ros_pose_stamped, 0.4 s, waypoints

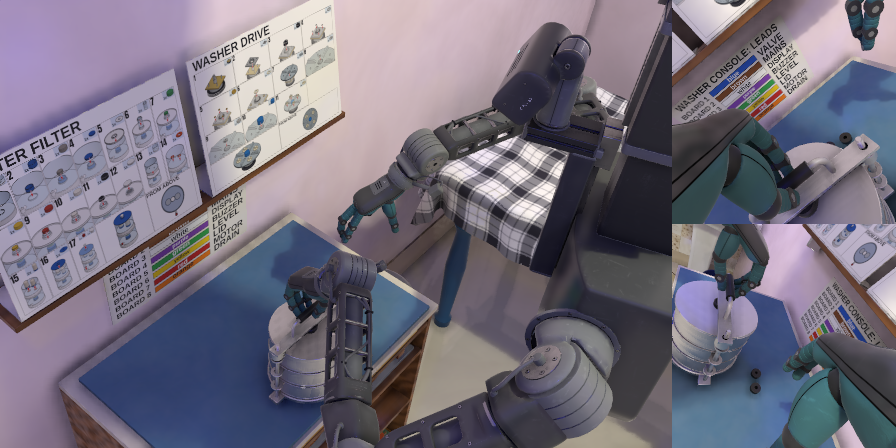R 457 -235 246, 0 0 -100, 80 60 0, 96, tips 15 -12 123, 24 105 124, 6 104 126, -10 40 66. L 496 -5 217, 0 1 -100, -91 42 1, 10, tips 16 -34 124, 21 -59 125, 4 -58 125, -12 -57 122. Base. Camera 156 933 1390, 23 -69 -68, -93 -37 7
right_pose: {position: {x: 0.4565, y: -0.2352, z: 0.2463}, orientation: {x: 0.447, y: 0.895, z: 0.001, w: 0.001}}
right_gripper: {position: 0.0960}
right_thumb: {thumb_x: 0.0146, thumb_y: -0.0118, thumb_z: 0.1231}
right_index: {index_x: 0.0237, index_y: 0.1054, index_z: 0.1243}
right_middle: {middle_x: 0.0063, middle_y: 0.1044, middle_z: 0.1258}
right_ring: {ring_x: -0.0098, ring_y: 0.0403, ring_z: 0.0661}
left_pose: {position: {x: 0.4961, y: -0.0050, z: 0.2173}, orientation: {x: -0.537, y: 0.843, z: 0.006, w: 0.003}}
left_gripper: {position: 0.0096}
left_thumb: {thumb_x: 0.0156, thumb_y: -0.0337, thumb_z: 0.1244}
left_index: {index_x: 0.0212, index_y: -0.0590, index_z: 0.1253}
left_middle: {middle_x: 0.0045, middle_y: -0.0576, middle_z: 0.1252}
left_ring: {ring_x: -0.0124, ring_y: -0.0565, ring_z: 0.1215}
base: {forward: 0.0000, left: 0.0000, turn_left: 0.000}

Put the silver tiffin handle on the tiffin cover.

right_pose: {position: {x: 0.4678, y: -0.2270, z: 0.2385}, orientation: {x: 0.393, y: 0.919, z: 0.001, w: 0.001}}
right_gripper: {position: 0.0712}
right_thumb: {thumb_x: 0.0147, thumb_y: 0.0053, thumb_z: 0.1243}
right_index: {index_x: 0.0236, index_y: 0.0877, index_z: 0.1256}
right_middle: {middle_x: 0.0063, middle_y: 0.0897, middle_z: 0.1253}
right_ring: {ring_x: -0.0099, ring_y: 0.0405, ring_z: 0.0655}
left_pose: {position: {x: 0.4962, y: -0.0051, z: 0.2181}, orientation: {x: -0.537, y: 0.843, z: 0.006, w: 0.003}}
left_gripper: {position: 0.0117}
left_thumb: {thumb_x: 0.0156, thumb_y: -0.0313, thumb_z: 0.1244}
left_index: {index_x: 0.0209, index_y: -0.0615, index_z: 0.1252}
left_middle: {middle_x: 0.0044, middle_y: -0.0601, middle_z: 0.1252}
left_ring: {ring_x: -0.0124, ring_y: -0.0590, ring_z: 0.1215}
base: {forward: 0.0000, left: -0.0001, turn_left: 0.000}
